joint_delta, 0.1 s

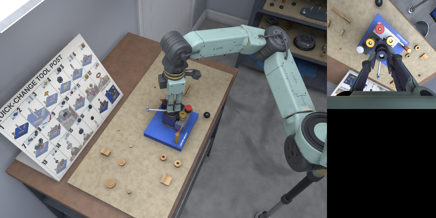R joints 54 106 -70 105 -69 104 -164, 671 16 147, 0 0 -100, -66 76 0, 27. Torso joints 584. Base. Camera 421 551 906, 28 -53 -80, -87 -48 1

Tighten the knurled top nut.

R508521486500515479664490 B500500500
